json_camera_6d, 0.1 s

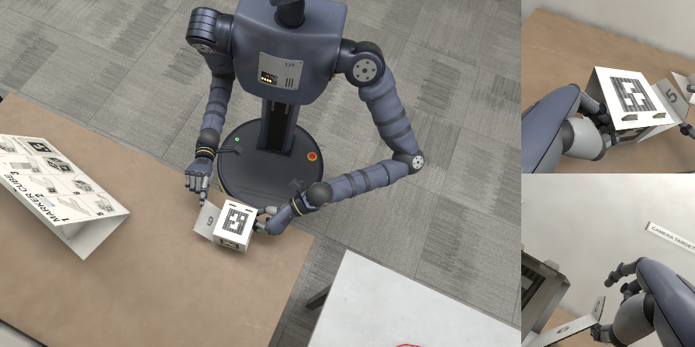R -175 83 1158, -9 100 -3, -2 -3 -100, 33, tips 14 15 125, 21 85 125, 6 41 64, -10 38 59, -21 37 54. L -28 132 1180, -80 -8 59, 33 -89 33, 0, tips 16 -39 124, 24 -49 125, 6 -50 125, -10 -43 55, -22 -42 50. Base. Camera 1196, 4 -40 -91
{"right": {"position": [-0.175, 0.083, 1.158], "rotation": [0.996, 0.091, -0.024, -0.021, -0.027, -0.999], "gripper": 0.033, "thumb": [0.014, 0.015, 0.125], "index": [0.021, 0.085, 0.125], "middle": [0.006, 0.041, 0.064], "ring": [-0.010, 0.038, 0.059], "little": [-0.021, 0.037, 0.054]}, "left": {"position": [-0.028, 0.132, 1.180], "rotation": [-0.498, -0.456, -0.737, 0.325, -0.887, 0.328], "gripper": 0.000, "thumb": [0.016, -0.039, 0.124], "index": [0.024, -0.049, 0.125], "middle": [0.006, -0.050, 0.125], "ring": [-0.010, -0.043, 0.055], "little": [-0.022, -0.042, 0.050]}, "base": [0.000, 0.000, 0.000]}

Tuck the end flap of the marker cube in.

{"right": {"position": [-0.171, 0.087, 1.149], "rotation": [0.988, 0.048, -0.146, -0.146, -0.012, -0.989], "gripper": 0.031, "thumb": [0.014, 0.017, 0.124], "index": [0.021, 0.086, 0.125], "middle": [0.006, 0.040, 0.064], "ring": [-0.010, 0.038, 0.059], "little": [-0.021, 0.037, 0.054]}, "left": {"position": [-0.027, 0.135, 1.184], "rotation": [-0.506, -0.451, -0.736, 0.326, -0.889, 0.321], "gripper": 0.000, "thumb": [0.021, -0.078, 0.101], "index": [0.018, -0.030, 0.115], "middle": [0.004, -0.030, 0.111], "ring": [-0.010, -0.043, 0.055], "little": [-0.022, -0.042, 0.051]}, "base": [0.000, 0.000, 0.000]}
